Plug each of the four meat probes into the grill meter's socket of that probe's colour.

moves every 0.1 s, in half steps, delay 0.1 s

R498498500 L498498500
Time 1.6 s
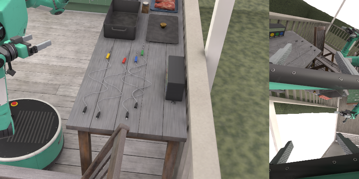C539 R412668530561508579421517559110e366756490 L439680660535509407410475464110e377741760

B505502503
B517506508
B531510515
B537512517
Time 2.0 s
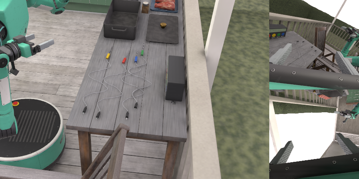C539 R417668532560507580421517558110e370756491 L441679662537509407411475462110e378741762

B532510515
R494498501 L494498501 B518505508
hold
hold
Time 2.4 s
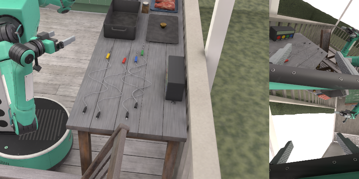C539 R433669540557508582418517555110e388756497 L453681671540509409412474460110e385741768

hold
hold
hold
hold
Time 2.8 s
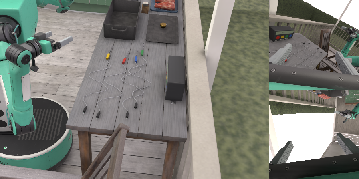C539 R432669539557508582418517555110e387756497 L452680670540509409412474459110e385741767

hold
hold
hold
hold
R522514502489500504460
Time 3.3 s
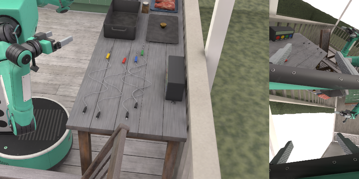C539 R432668539557508582418517555110e388756497 L451680670540509409412474459110e385741767

R546528503478498511460
R562540504469498515460
R566542503467498517460
R568544503467498517460
